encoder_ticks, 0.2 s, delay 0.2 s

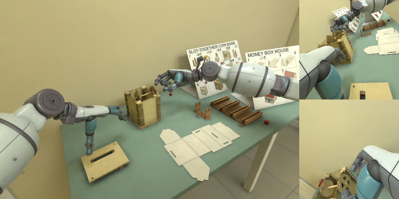R joints 102 44 -66 87 113 -30 34, 894 -47 148, -12 92 -38, 99 13 -1, 37, tips 22 19 142, 23 97 144, 9 55 93. L joints 99 64 -61 103 107 -59 -23, 725 254 84, -9 -22 -97, -56 82 -13, 119, tips 21 35 139, 30 -151 139, 5 -151 140. Torso joints 279. Base. Camera 209 265 517, 81 -30 -51, -37 -93 -6
3204,2546,1297,3033,3328,1704,2432,37,22,19,142,23,97,144,9,55,93,3175,2780,1358,3217,3266,1373,1781,119,21,35,139,30,-151,139,5,-151,140,279,0,0,2048

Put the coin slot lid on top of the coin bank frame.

3205,2546,1297,3034,3328,1704,2434,36,21,19,141,22,98,144,9,54,92,3166,2803,1357,3245,3274,1300,1602,119,22,35,139,30,-150,139,5,-151,140,279,0,0,2048
